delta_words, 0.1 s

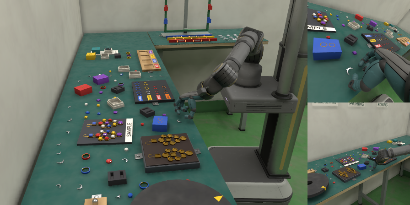R 100 492 872, -27 94 -21, -62 0 78, 13, tips 14 21 91, 15 57 92, 5 37 62. Base. Camera 504, 0 45 90, 100 0 0

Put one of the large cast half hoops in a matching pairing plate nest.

R left 2 down 1 tipaway 0t500500500i500499500m500500500 B500500500
